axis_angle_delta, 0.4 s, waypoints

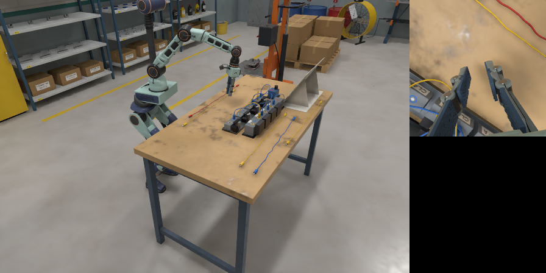R 566 60 118, -12 -10 -99, -65 76 0, 29. Base. Camera 1185 -1739 944, -35 77 -53, 92 40 -2

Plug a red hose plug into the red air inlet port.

position: -8.2 -6.6 -1.1; rotation: -0.56 0.49 0.67 25.7
